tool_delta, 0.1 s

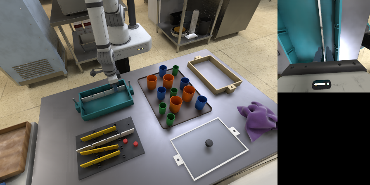R -184 609 558, 0 100 -1, -35 1 94, 14. Base. Camera 649, -5 76 65, 100 7 0

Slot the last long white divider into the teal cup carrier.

R505482467500500500506 B500500500
